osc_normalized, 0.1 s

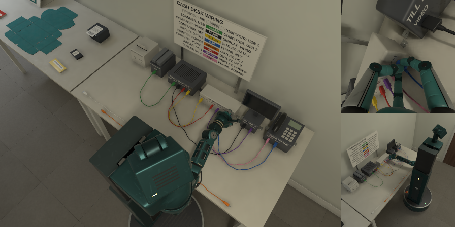R -9 633 54, -1 77 -64, 1 -64 -77, 6, tips 0 6 139, 12 7 150, -12 7 150. Base. Camera 221 -150 1292, -35 40 -85, 78 63 -3

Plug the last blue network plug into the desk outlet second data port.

[0.000, 0.002, -0.003, 0.000, 0.000, 0.000, 0.41, 0.000, 0.000, 0.000, 0.000, 0.000, 0.000, 0.000, 0.000, 0.000, 0.000, 0.000, 0.000]
